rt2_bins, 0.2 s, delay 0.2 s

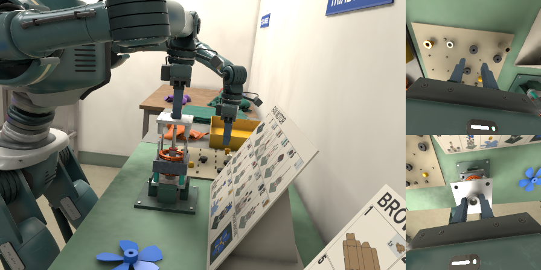R 348 -18 232, 0 1 -100, 24 -97 -1, 27. L 465 261 103, 1 0 -100, -2 -100 0, 37. Base. Camera 520 -864 421, -12 96 -27, 98 15 11

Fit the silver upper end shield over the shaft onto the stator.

0 128 128 123 128 128 128 255 128 128 128 128 128 128 170 128 128 128
